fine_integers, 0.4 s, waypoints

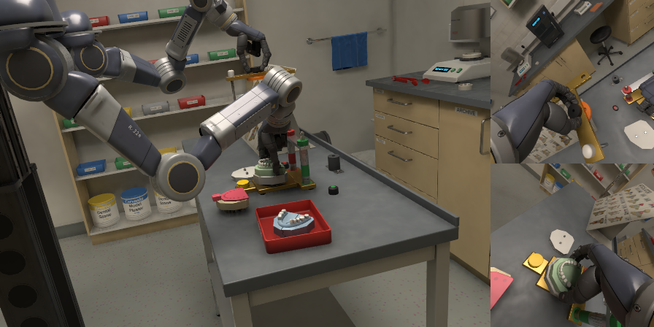R 509 10 63, -2 -2 -100, 0 100 -2, 73, tips 14 3 124, 24 90 125, 7 91 125, -10 43 56, -22 42 51. L 544 207 293, 0 0 -100, -100 2 0, 23, tips 15 -25 125, 24 -64 125, 6 -64 125, -10 -43 56, -22 -42 51. Base. Camera 285 -940 393, 16 94 -31, 97 -21 -13
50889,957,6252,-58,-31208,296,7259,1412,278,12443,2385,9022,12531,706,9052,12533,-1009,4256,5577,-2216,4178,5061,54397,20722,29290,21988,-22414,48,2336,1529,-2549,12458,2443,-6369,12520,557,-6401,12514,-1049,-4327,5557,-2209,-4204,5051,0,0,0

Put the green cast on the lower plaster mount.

50793,817,6119,-57,-31317,127,5796,1587,2484,12341,2242,7867,12555,641,8023,12436,-1020,4276,5562,-2156,4191,5131,54382,20692,29396,21998,-22423,54,867,1693,-4449,11960,2254,-5299,12159,539,-5607,12203,-1072,-4360,5536,-2139,-4118,5108,-8,-15,0
